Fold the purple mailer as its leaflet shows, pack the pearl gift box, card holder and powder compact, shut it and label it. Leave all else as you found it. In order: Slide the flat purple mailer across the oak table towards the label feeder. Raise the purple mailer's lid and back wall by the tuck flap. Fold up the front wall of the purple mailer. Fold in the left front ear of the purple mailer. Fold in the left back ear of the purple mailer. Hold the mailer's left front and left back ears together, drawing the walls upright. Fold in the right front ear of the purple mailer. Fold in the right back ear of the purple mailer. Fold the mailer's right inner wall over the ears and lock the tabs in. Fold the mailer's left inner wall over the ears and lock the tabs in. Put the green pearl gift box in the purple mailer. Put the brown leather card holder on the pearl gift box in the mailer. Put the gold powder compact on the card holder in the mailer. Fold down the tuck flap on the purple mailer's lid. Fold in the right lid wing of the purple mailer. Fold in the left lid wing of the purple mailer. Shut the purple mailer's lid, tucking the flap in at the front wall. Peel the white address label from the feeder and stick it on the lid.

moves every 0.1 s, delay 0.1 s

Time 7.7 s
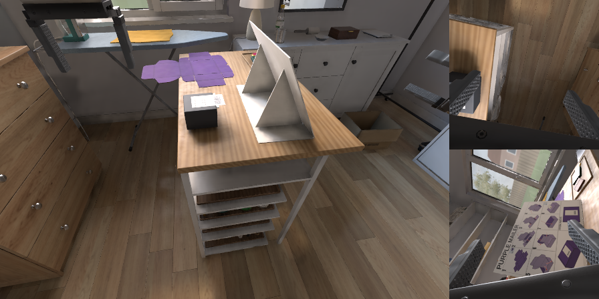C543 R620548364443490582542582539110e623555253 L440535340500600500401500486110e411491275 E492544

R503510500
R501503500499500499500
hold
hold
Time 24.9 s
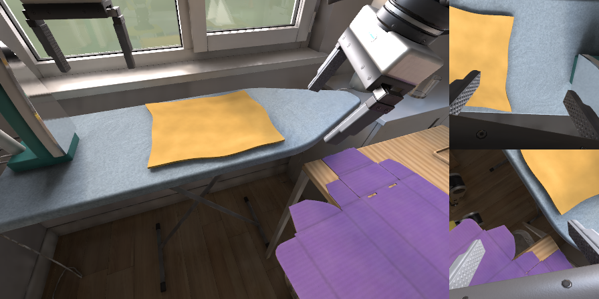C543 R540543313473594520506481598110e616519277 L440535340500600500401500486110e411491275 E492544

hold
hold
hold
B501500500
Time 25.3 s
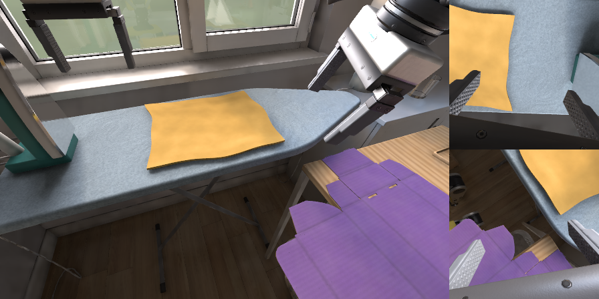C543 R540543313473594520506481598110e616519277 L440535340500600500401500486110e411491275 E492544

B502500499
B503500499
B503500499
B504500499
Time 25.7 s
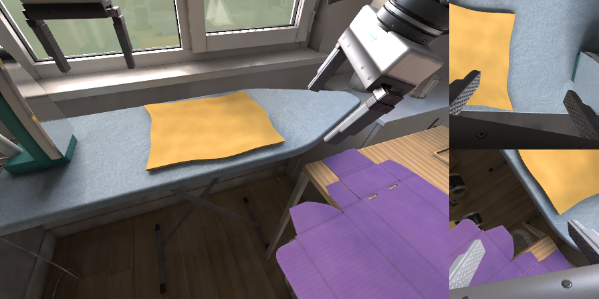C543 R540543313473594520506481598110e616519277 L440535340500600500401500486110e411491275 E492544

B504500498
B504500498
B504500498
B505500499
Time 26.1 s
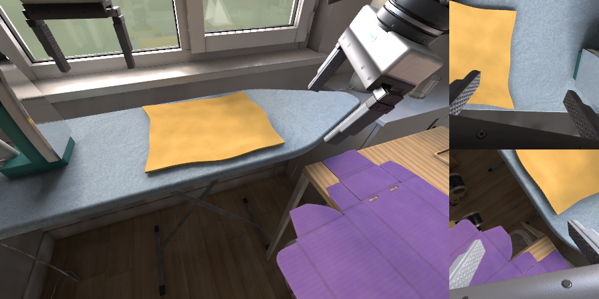C543 R540543313473594520506481598110e616519277 L440535340500600500401500486110e411491275 E492544

B505500499
B505500498
B505500498
B505500498
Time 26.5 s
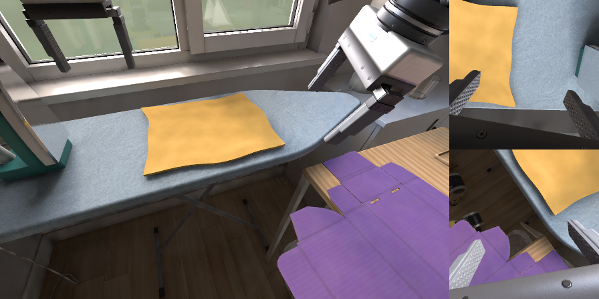C543 R540543313473594520506481598110e616519277 L440535340500600500401500486110e411491275 E492544

B506500498
B506500498
B505500498
B504500498
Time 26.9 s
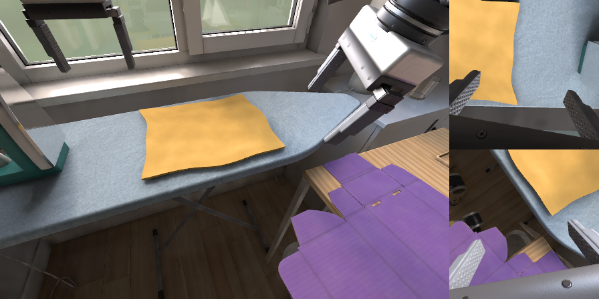C543 R540543313473594520506481598110e616519277 L440535340500600500401500486110e411491274 E492544

B505500498
B505500498
B504500499
B503500499
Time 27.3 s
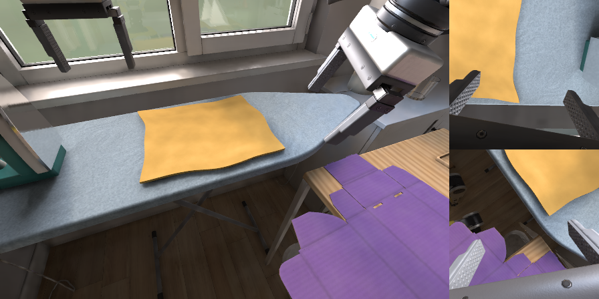C543 R540543313473594520506481598110e616519277 L440535340500600500401500486110e411491275 E492544

B503500499
B503500499
B503500499
hold
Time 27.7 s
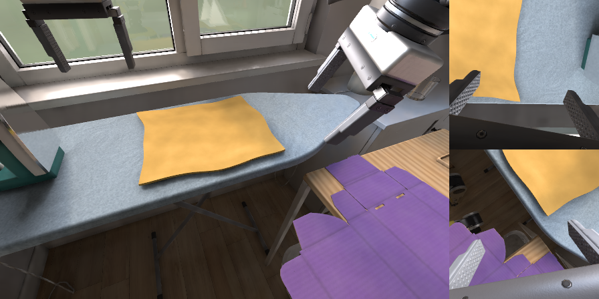C543 R540543313473594520506481598110e616519277 L440535340500600500401500486110e411491275 E492544

hold
B501500500
hold
hold
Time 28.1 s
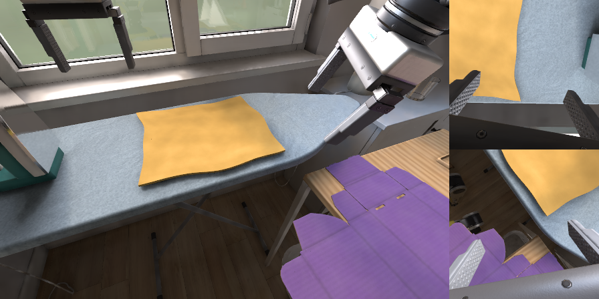C543 R540543313473594520506481598110e616519277 L440535340500600500401500486110e411491275 E492544

hold
hold
B500500499
B501500497
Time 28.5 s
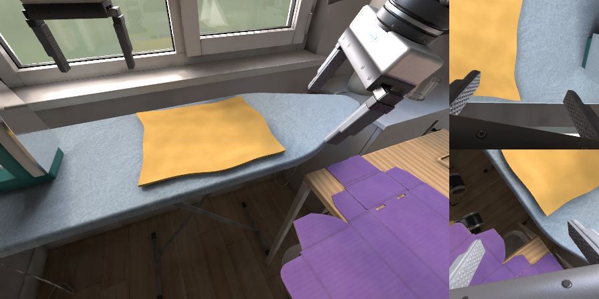C543 R540543313473594520506481598110e616519277 L440535340500600500401500486110e411491275 E492544

B501500495
B501500493
B502500491
B503500489
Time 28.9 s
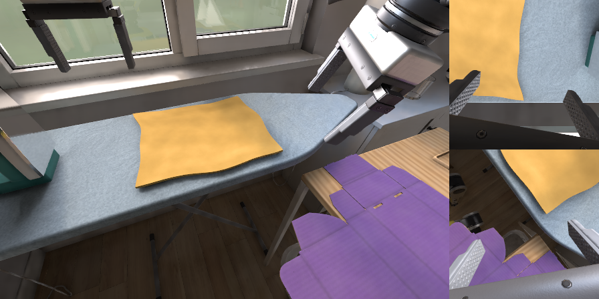C543 R540543313473594520506481598110e616519277 L440535340500600500401500486110e411491275 E492544

B503500487
B503500485
B503500484
B503500484
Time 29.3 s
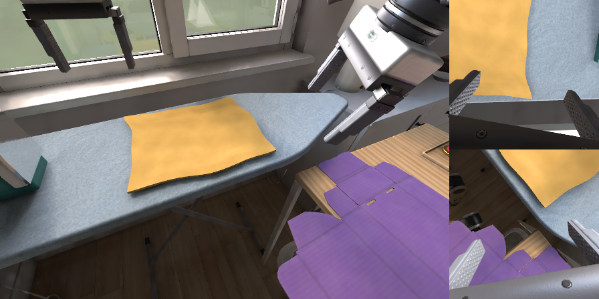C543 R540543313473594520506481598110e616519277 L440535340500600500401500486110e411491275 E492544

B503500483
B504500483
B504500483
B503500484
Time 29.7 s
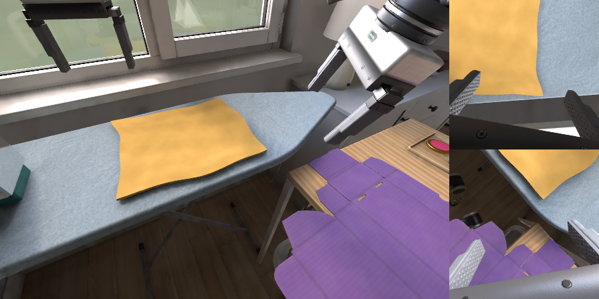C543 R540543313473594520506481598110e616519277 L440535340500600500401500486110e411491275 E492544

B503500485
B503500487
B503500488
B502500489
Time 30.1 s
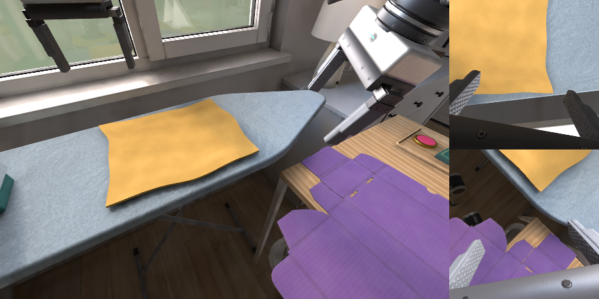C543 R540543313473594520506481598110e616519277 L440535340500600500401500486110e411491274 E492544

B501500491
B501500494
B501500497
hold
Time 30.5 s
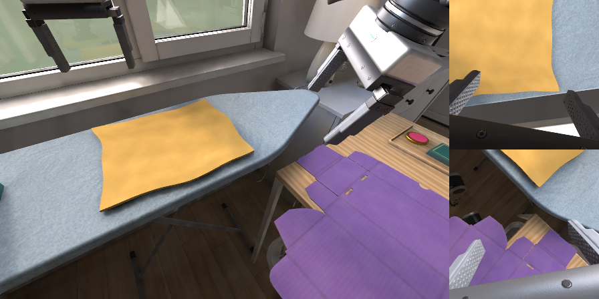C543 R540543313473594520506481598110e616519277 L440535340500600500401500486110e411491275 E492544

B500500498
B501500496
B501500494
B502500493
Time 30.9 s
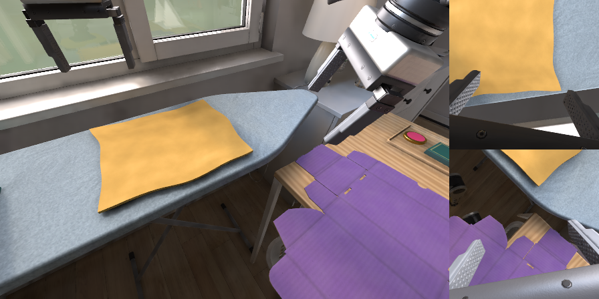C543 R540543313473594520506481598110e616519277 L440535340500600500401500486110e411491275 E492544

B502500491
B502500489
B503500487
B503500485
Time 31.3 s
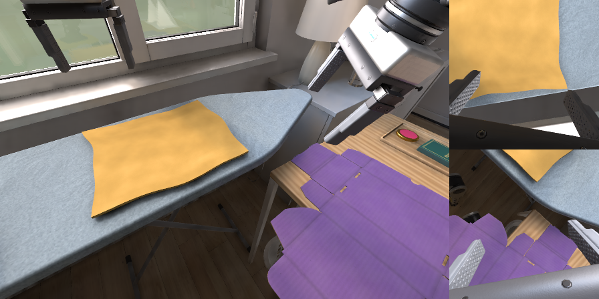C543 R540543313473594520506481598110e616519277 L440535340500600500401500486110e411491275 E492544

B503500484
B503500484
B504500484
B504500483
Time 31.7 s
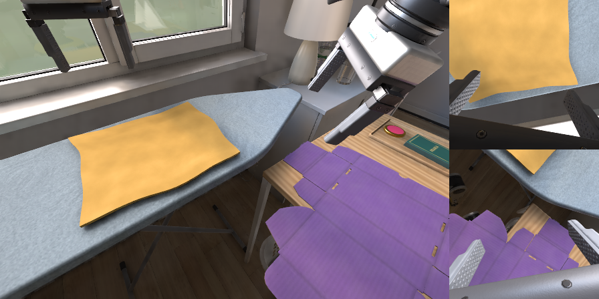C543 R540543313473594520506481598110e616519277 L440535340500600500401500486110e411491275 E492544

B503500483
B503500483
B503500484
B503500485
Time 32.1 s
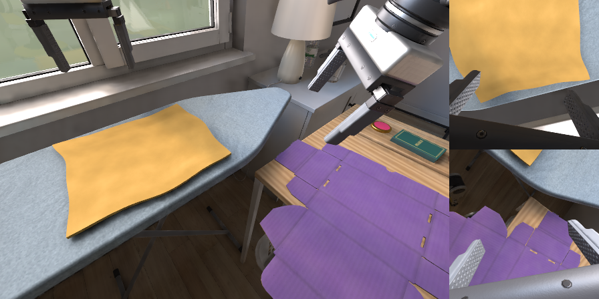C543 R540543313473594520506481598110e616519277 L440535340500600500401500486110e411491275 E492544

B503499487
B503499488
B502500490
B502501492
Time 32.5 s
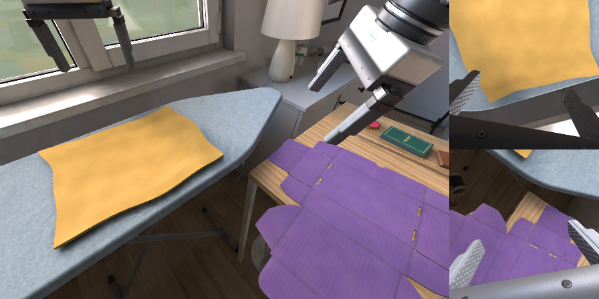C543 R540543313473594520506481598110e616519277 L440535340500600500401500486110e411491275 E492544

B501500494
B501500496
hold
B500500499
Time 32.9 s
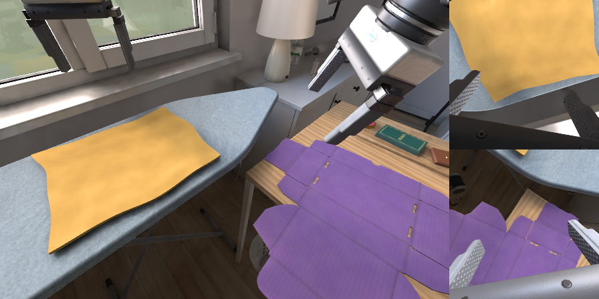C543 R540543313473594520506481598110e616519277 L440535340500600500401500486110e411491275 E492544

B500500497
B501500495
B502500493
B502500491
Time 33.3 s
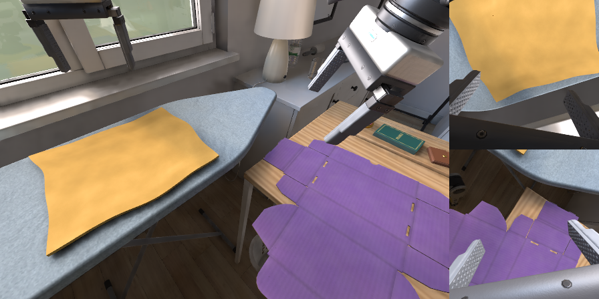C543 R540543313473594520506481598110e616519277 L440535340500600500401500486110e411491275 E492544

B502500489
B502500488
B503500487
B503500485
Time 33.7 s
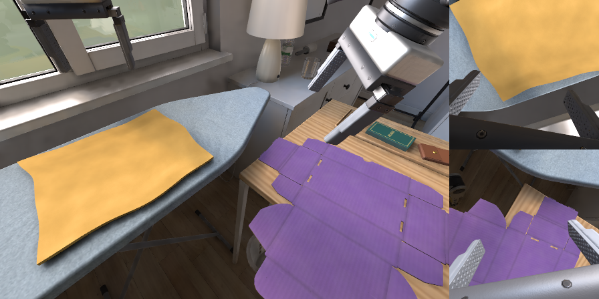C543 R540543313473594520506481598110e616519277 L440535340500600500401500486110e411491274 E492544

B503500484
B504500483
B504500483
B504500483
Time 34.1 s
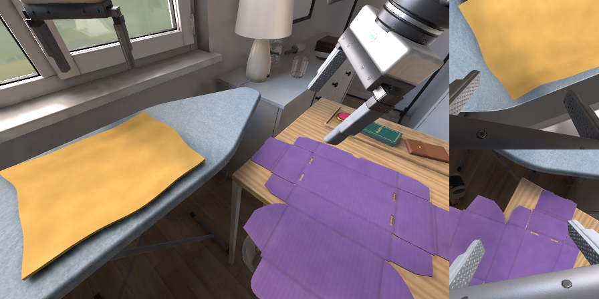C543 R540543313473594520506481598110e616519277 L440535340500600500401500486110e411491275 E492544

B503500483
B503500483
B503500484
B503500485
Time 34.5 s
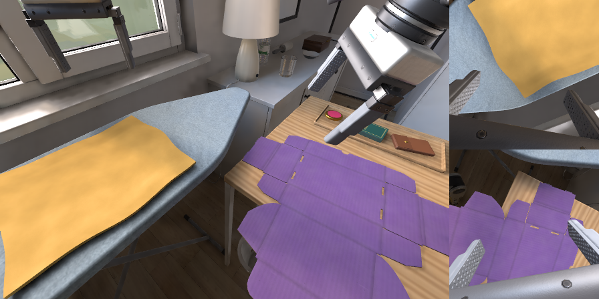C543 R540543313473594520506481598110e616519277 L440535340500600500401500486110e411491275 E492544

B503500486
B503500487
B503500489
B502500491
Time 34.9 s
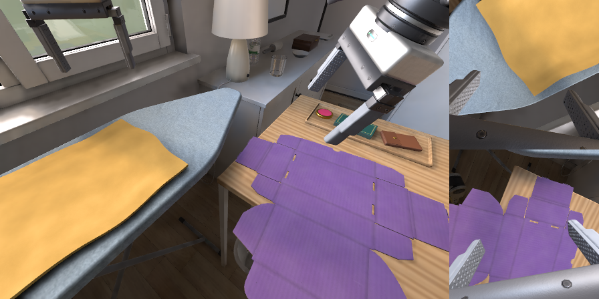C543 R540543313473594520506481598110e616519277 L440535340500600500401500486110e411491275 E492544

B501500493
B501500494
hold
B501500497
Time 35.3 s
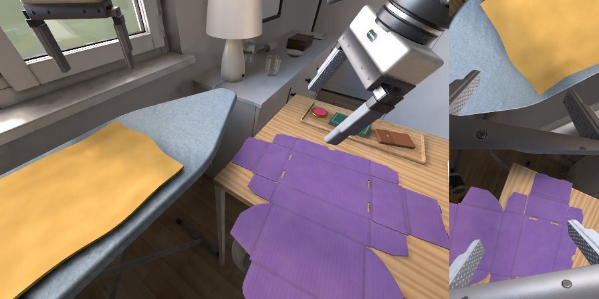C543 R540543313473594520506481598110e616519277 L440535340500600500401500486110e411491275 E492544

B502500489
B505499475
B507499465
L502500501 B507500468
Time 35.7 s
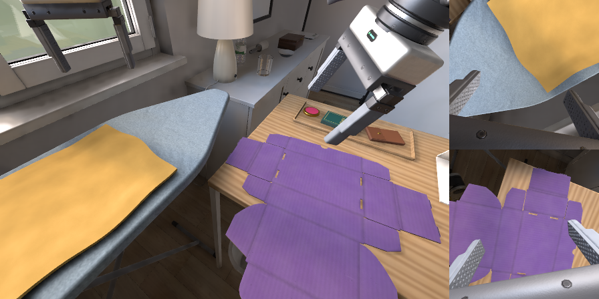C543 R540543313473594520506481598110e616519277 L440535340500600500401500486110e411491275 E492544

B504500483
L498500499
hold
hold
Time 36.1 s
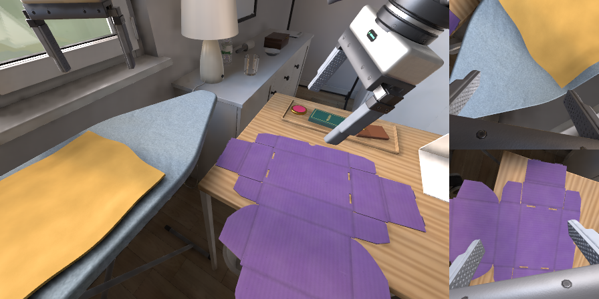C543 R540543313473594520506481598110e616519277 L440535340500600500401500486110e411491275 E492544

hold
hold
B500500495
B500500485
B500500474
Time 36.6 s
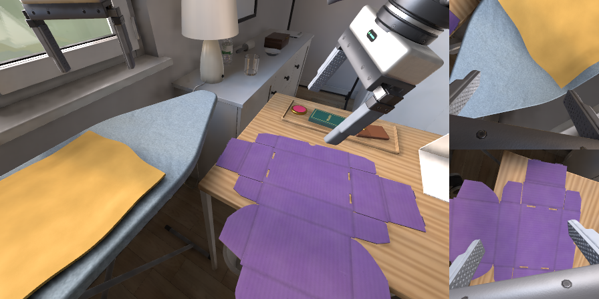C543 R540543313473594520505481598110e617519276 L440535340500600500401500486110e412491276 E492544

R501500500 L501500500 B500500463
L501500500 B500500453
R501500500 B500500445
L501500501 B500500437
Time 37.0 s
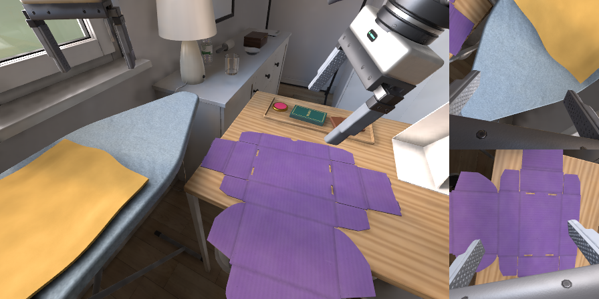C543 R540543313473594520506481598110e618519274 L440535340500600500401500486110e413491277 E492544

L501500501 B500500431
R501500499 B500500426
B500500423
B500500422
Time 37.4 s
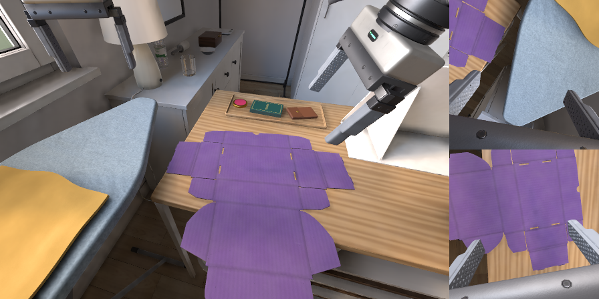C543 R540543313473594520506481598110e618519273 L440535340500600500401500486110e414491278 E492544

B500500422
B500500424
B500500428
B500500433
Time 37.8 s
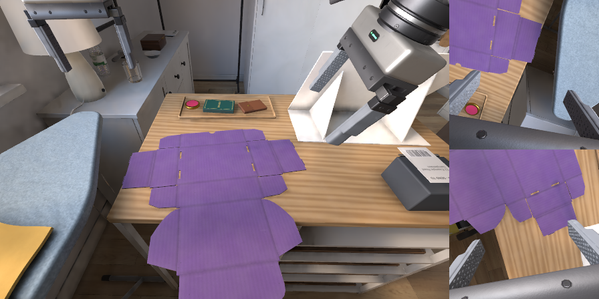C543 R540543313473594520506481598110e618519273 L440535340500600500401500486110e413491278 E492544

B500500439
B500500447
R499500500 B500500457
L499500499 B500500467
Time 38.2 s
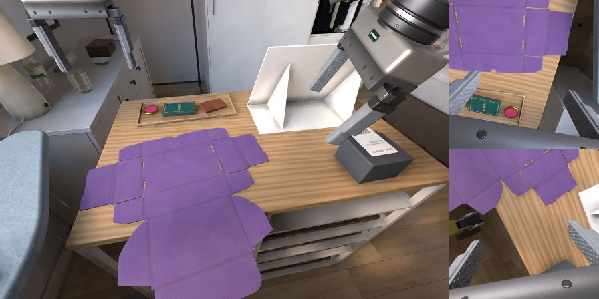C543 R540543313473594520506481598110e617519275 L440535340500600500401500486110e413491276 E492544

R499500501 B500500477
B500500488
R499500500 L499500500
hold
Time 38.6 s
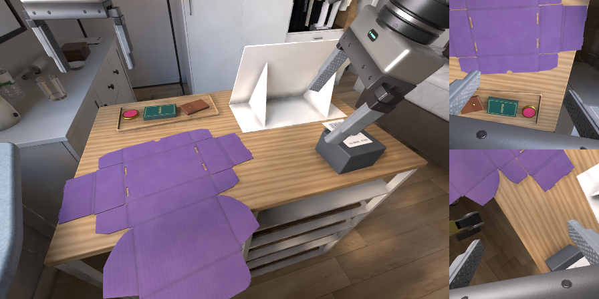C543 R540543313473594520506481598110e616519277 L440535340500600500401500486110e411491275 E492544

hold
hold
R499501501500500500460 L498500505502501501460
R496507503499498499460 L485500529515506507460
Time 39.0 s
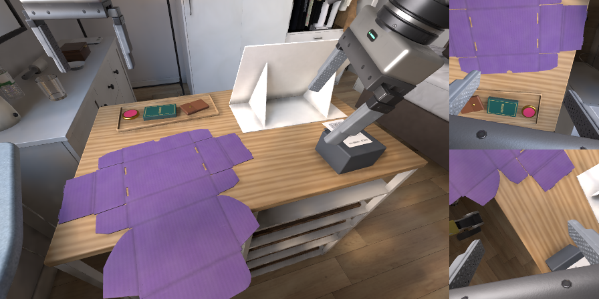C543 R540543313473594520506481598110e616519277 L440535340500600500401500486110e411491275 E492544

R492513506499496497460 L472499555528511513460
R490515507499496497460 L467495566533514515460e495502498
R490515507499496497460 L469490566534515517460e494502498
R491515507498495497462 L474482559532517519468e493502497
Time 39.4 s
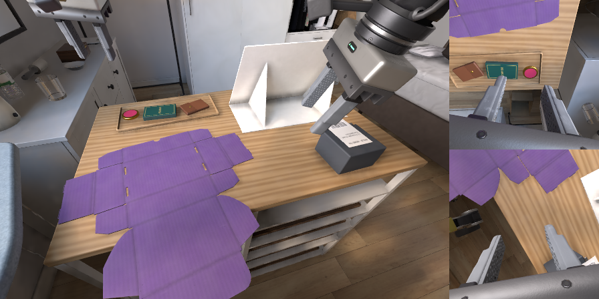C543 R537548316476595517500482598029e613519282 L429534363486591539401484500021e410492275 E492544

R490515508499495497500 L480476551530519522500e493502497
R490516507499496497500 L485471545529520523500e494501497
R490515507499496497500 L491469540527521524500
R490515507499495497500 L497469533525522526500
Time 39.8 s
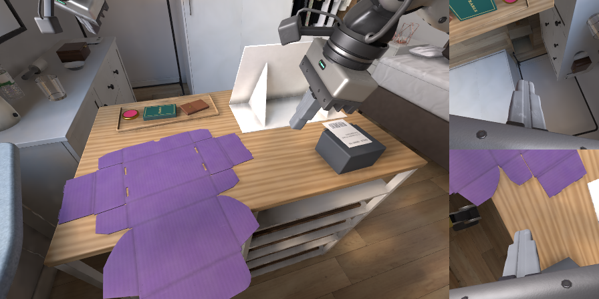C543 R533554319479597514493484599000e609520286 L421525382478563574411456512000e408493274 E492544

R490515508499495497500 L504471525522522527500e489511499
R490515507498496497500 L510473519521521528500
R490515507499496496500 L513475514521521528500
R490516507499496496500 L520480508519522529500
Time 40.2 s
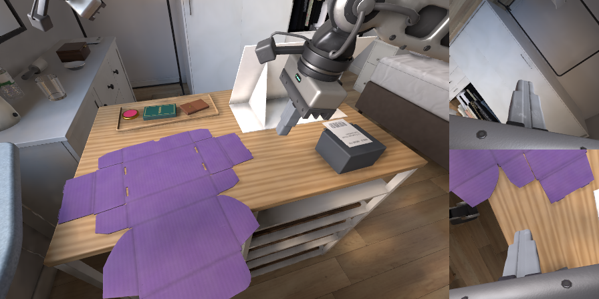C543 R528561322483598510485488598000e603522293 L423511395491522597446417514000e404498274 E492544

R490515507499495497500 L523486503516522531500
R490515507499495497500 L525492499515522531500
R491515508499496497500 L526498494515522531500
R490515508499496497500 L526506490513522532500
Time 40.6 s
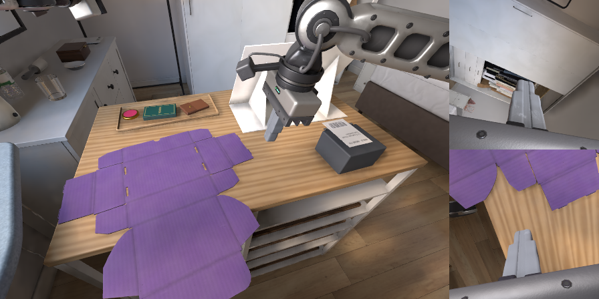C543 R524568325488599507477490597000e597524298 L433506396519501598492400502000e398507274 E492544

R490515507498495497500 L527512486511522533500
R491515507499495497500 L527519483510522533500
R491515507499496497500 L524527481509522532500
R490515507499496497500 L520534478508522532500
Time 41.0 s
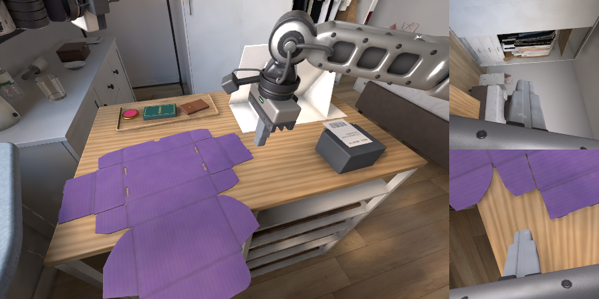C543 R519574329492600504470494595000e590526302 L445512389550503587538409481000e394514273 E492544

R490515508499496497500 L515539475506522533500
R490515507499496497500 L509546473504522534500
R490515507499495497500 L503551471503523534500
R490515507499495497500 L496555470501523533500
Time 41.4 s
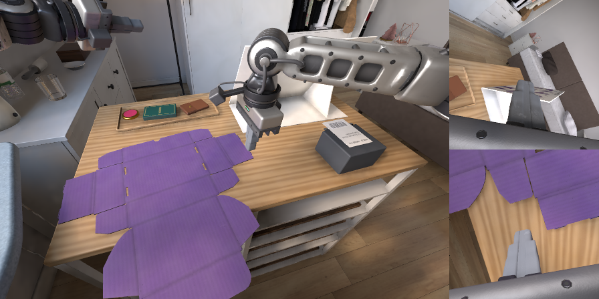C543 R515581332497600502464497593000e583529305 L451531378569527567567439457000e392517272 E492544

R491514507499496497500 L489555469499522533500
R495509504 L479556467497521534500
L470556465495521535500
R500500500500500500500 L462555465494521534500
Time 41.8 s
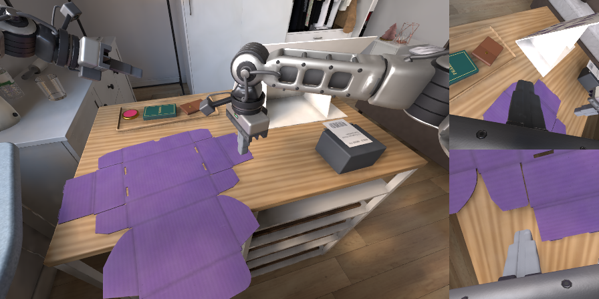C543 R512586334500600500460500591000e579530307 L444555364564563544570474434000e391515270 E492544

L457551465492520534500e501490498
L449545463489518534500e502487498
L442537462487517533500
L437533463485516533500e499500498
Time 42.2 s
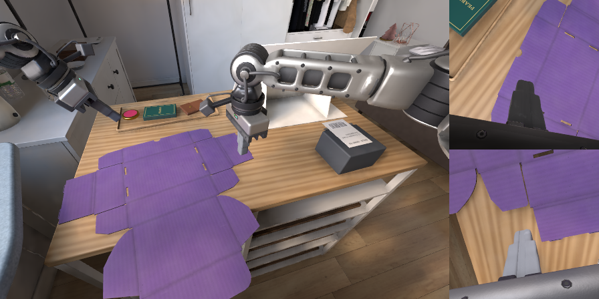C543 R512586334500600500459500591000e579530307 L423576348533593518555497417000e391512269 E492544

L440528466486514531500e497506498
L462516479491508519500e497506498
L487505493497503507500
hold
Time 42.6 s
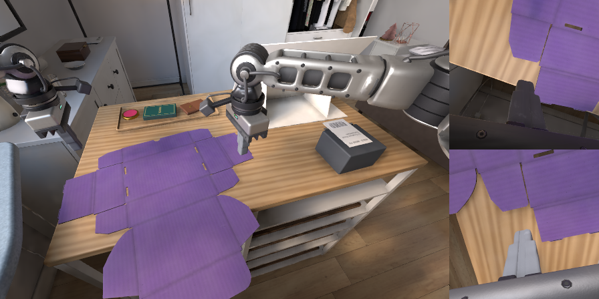C543 R512586334500600500459500591000e579530307 L403586337500600500541500409000e390514268 E492544

hold
hold
hold
R501525499 L502526499
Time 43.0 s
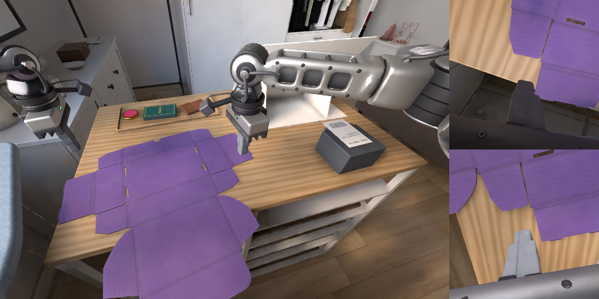C543 R512586334500600500460500591000e579530307 L403586337500600500540500409000e390514268 E492544

R502547498e501518499 L503548498
R501545498 L503546498
R499527499 L503527499
R494512499 L507512498
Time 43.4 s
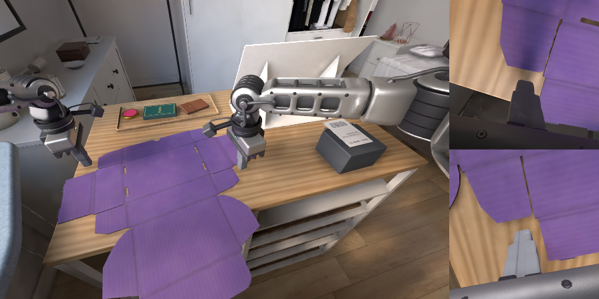C543 R512602333500600500459500591000e578537306 L404602336500600500541500409000e390521270 E492544

R490504500 L510504499e499506500
R491500503 L509500498
R495501504 L506500496
R504500499500502500500 L509500498500502500500
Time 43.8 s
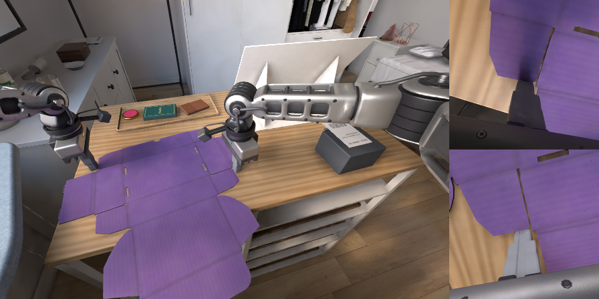C543 R509604334500600500459500591000e576538307 L408604335500600500541500409000e390523270 E492544

R512500492500504500500 L514500501500504500500
R518500486500505500500 L520500504500506500500
R521501483500506500500 L523500505500506500500
R523501481500507500500 L525500505500507500500
